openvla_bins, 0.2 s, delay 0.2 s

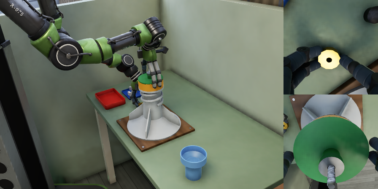R 37 -69 1199, 8 88 47, 38 41 -83, 116, tips 0 -67 145, 12 66 147, -12 66 147. L -1 48 1478, 9 88 47, 92 11 -38, 25, tips 0 21 145, 12 -21 146, -12 -21 146. Base. Camera 759, -8 -88 -47

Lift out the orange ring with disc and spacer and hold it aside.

128 128 128 128 128 128 198 128 134 128 128 123 127 128 123 127 128 128 128 128 128 128 60 128 131 128 128 125 128 128 125 128 128 128 128
